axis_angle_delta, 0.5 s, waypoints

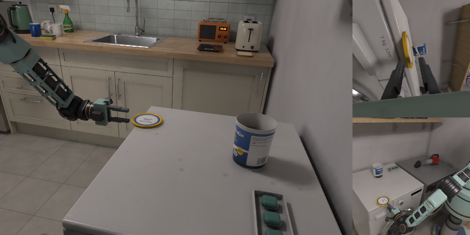R 680 211 12, 70 -71 0, 0 0 100, 30. Camera 368 -558 415, 50 75 -44, 84 -54 4

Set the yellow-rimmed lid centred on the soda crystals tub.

position: 1.7 -1.7 -0.7; rotation: 0.57 0.80 0.17 0.1
